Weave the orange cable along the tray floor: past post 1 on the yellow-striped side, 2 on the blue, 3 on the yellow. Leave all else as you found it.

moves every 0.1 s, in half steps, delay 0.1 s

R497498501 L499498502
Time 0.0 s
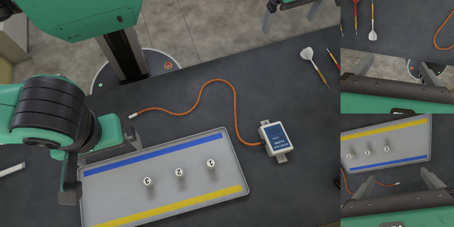C565 R452617280500600500403500476110e359572290 L558625363500600499403499475110e569578456

L497500501
L495504497499500502500
L490512490498502503500e512528486
L485522483498504506500e518546476
L479530474499506509500e524558465
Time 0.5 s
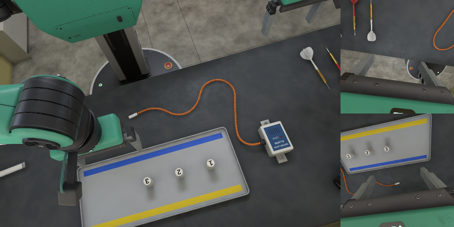C565 R452616280500600500403499476110e359572290 L557627362498600499403498475110e570580455

L470536465499508509500e525562452
L461536454498510506500e527564439
L452536446498514506500e526562423
L444534440499516504500e522562414
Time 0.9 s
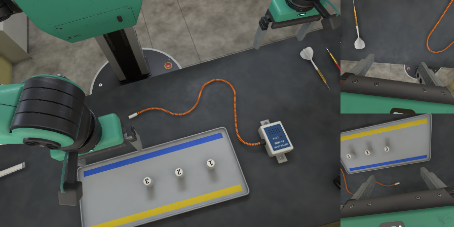C565 R452617280499600500403499476110e359572290 L552634355492600498402492481110e575592446

Re503502499 L439526437499518502500e519552404
L437518436498520499500e514536398
R498498503 L437510436499522494500e509522395
L439506444500520493500e502512397
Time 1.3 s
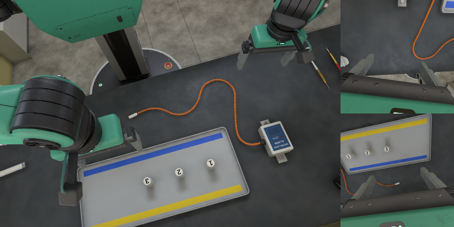C565 R452617280499600500403499476110e359572290 L540640342490600499401490494110e579603427

L447502454501518491500e498502410
L455498462500516490500e496496425
L466494472498512492500e495492443
L476496482499508494500e495490461
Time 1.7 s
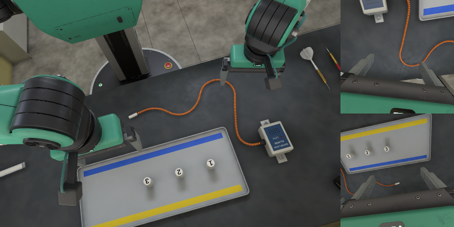C565 R452617280499600500403499476110e359572290 L529641331497600501400497508110e579604408

L487498491
hold
L497496501498500499500
hold
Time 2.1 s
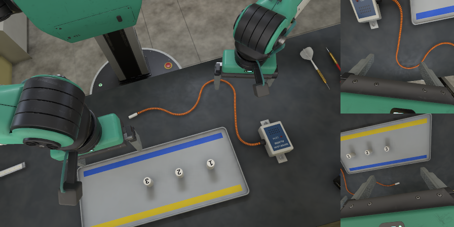C565 R452617280499600500403499476110e359572290 L526641328499600500401499511110e578602403

hold
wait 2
L496498502
L495496504
hold
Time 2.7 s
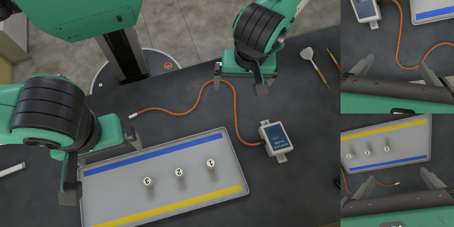C565 R452617280499600500403499476110e359572290 L526641328500600500401500511110e578602403

hold
hold
L498522499500500500460
L499546497500500500460
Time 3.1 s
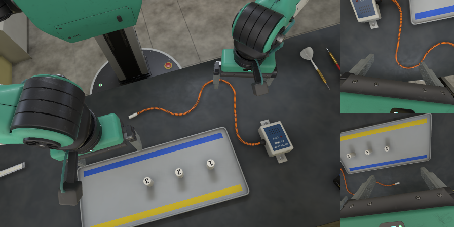C565 R452617280499600500403499476110e359572290 L525641328500600500401500511108e578602403

L499562497500500500460
L500566500500500500460
L497560501500500500475
L497548501
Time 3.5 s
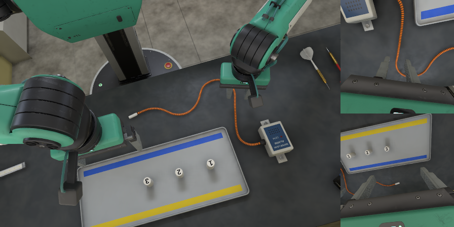C565 R452617280499600500403499476110e359572290 L526655327500600500401500511032e578606404

L497538501
L498530503
L498520503
L499514502
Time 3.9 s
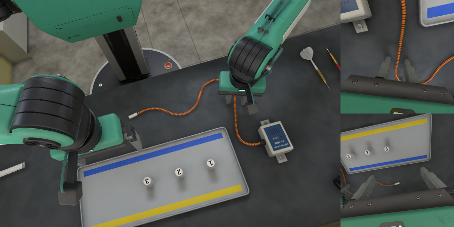C565 R452617280499600500403499476110e359572290 L526663328500600500401500511032e578608404

L497508501
L497508501500500500468
hold
hold
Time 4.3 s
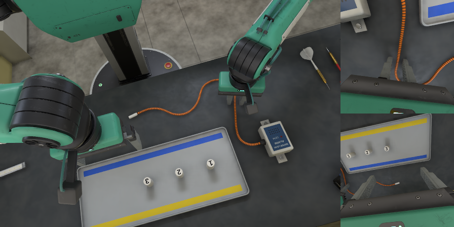C565 R452616280499600500403499476110e359572290 L526663328500600500401500511014e578609405

hold
hold
hold
L492490497497496501500
L483474493493490503500
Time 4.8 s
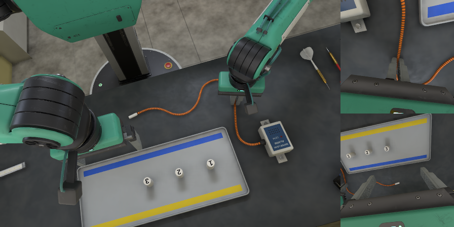C565 R452617280499600500403499476110e360572290 L525663328500600500401500511005e578609405

L468470486487482505500
L457476481481476507500
L452486477478472507500e499498487
L455492474479470505500
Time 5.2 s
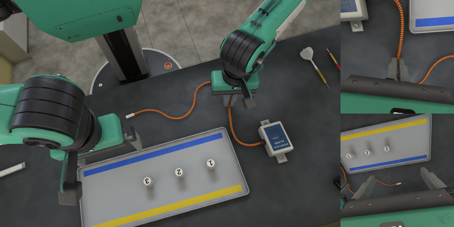C565 R452616280499600500403499476110e359572290 L519659324497599489400497497005e578609404

L456496472481470504500
L457496471482468502500
L461498471484468499500
L464498471486466495500
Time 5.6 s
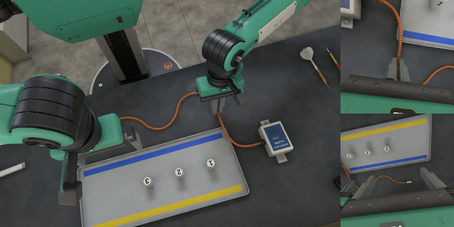C565 R452616280499600500403499476110e360573291 L510658318499597475404492475005e577610398

L466496468489466495500
L470494465492466494500
L475492466495464494500
L479492467497464493500
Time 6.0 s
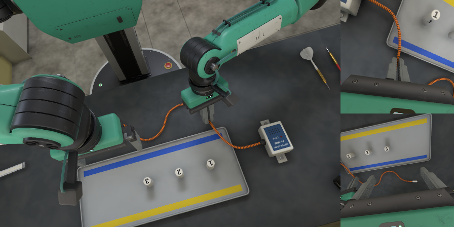C565 R452617280499600500403499476110e360573291 L504657311509595469413493452005e573613385

L485490465501464496500
L488488465503464495500
L490486464508466496500e466494436
L493486464509466497500e466490440
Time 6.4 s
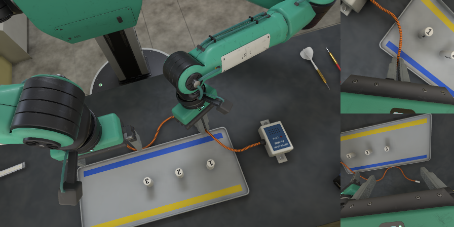C565 R452617280499600500403499476110e360573290 L501656303520595475428497430005e567614371

L496486463508466498500e468480447
L497486464510466500500e470468451
L500484464512466501500e471458454
L501482462512466503500e474458460
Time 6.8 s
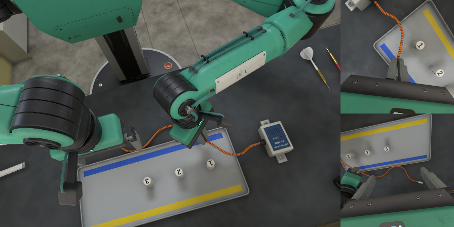C565 R452617280499600500403499476110e360572290 L500653295525596488448504415005e560610360

L504482459514468505500e471462461
Re503502499 L506484458516468508500e472464467
L510484456517468511500e474466468
Re500500500 L513484456515472513500e475468473
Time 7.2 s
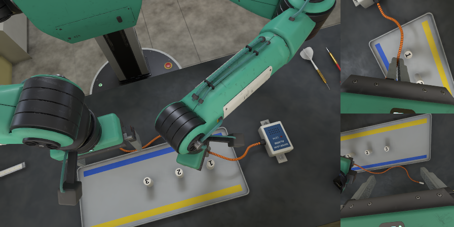C565 R452617280499600500403499476110e360572290 L501650286522598505469512406005e555601352

L516486451512478518500e479482478
L519494447508486520500
L519504455501502523500
L514516468496516524500
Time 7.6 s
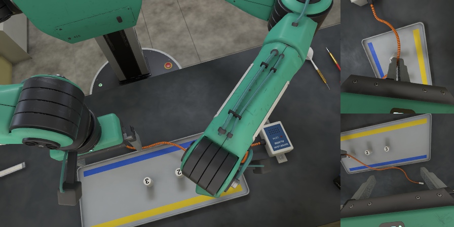C565 R452616280499600500403499476110e359572291 L505648275507598516480517403005e550597347

L511526483493522524500
L506530492493522524500
L501534498498520528500
L502534501501516530500
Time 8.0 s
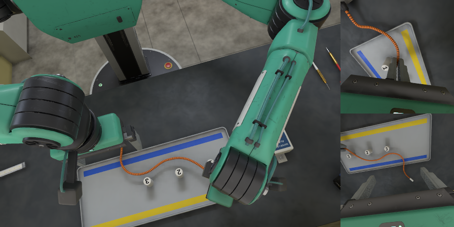C565 R452616280499600500403499476110e359572291 L507654272491599512463508407005e552603349

L501532503505510528500
L499524502506506523500
L496512502504502512500
hold
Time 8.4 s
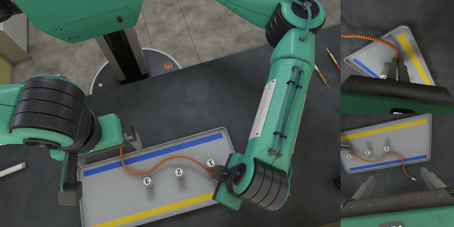C565 R452617280499600500403499476110e359572291 L508660272474595517456504410005e553610351

hold
L499498502
hold
hold
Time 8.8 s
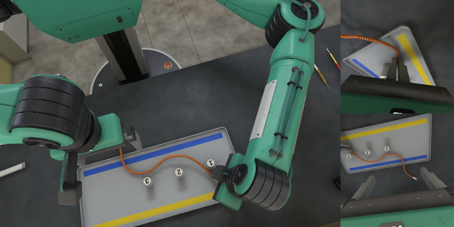C565 R452617280499600500403499476110e359572291 L508661272473595517456504410005e553610351

hold
hold
hold
hold
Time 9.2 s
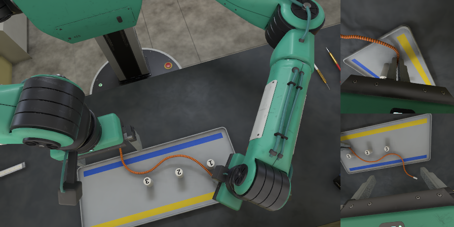C565 R452617280499600500403499476110e359572291 L508661272473595517456504410005e553610351

hold
L499496502500500500540
L499496502500500500540
L499498502500500500540
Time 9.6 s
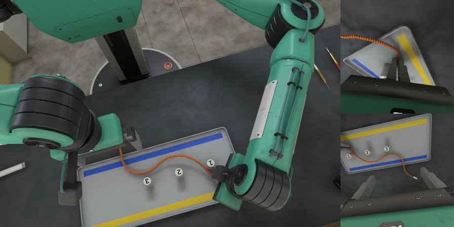C565 R452617280499600500403499476110e359572291 L508660272473595517456504410016e553610351

L499498502500500500540
L497498501500500500527
hold
hold
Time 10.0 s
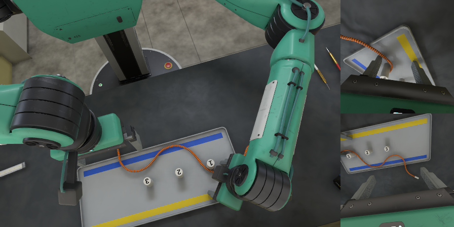C565 R452617280499600500403499476110e359572291 L508660272473595517456504410072e553610351

hold
R491508513500498500460 L499486502
R476526532500492500460 L499464502
R461546551500486500460 L499436504500500500497e499470494
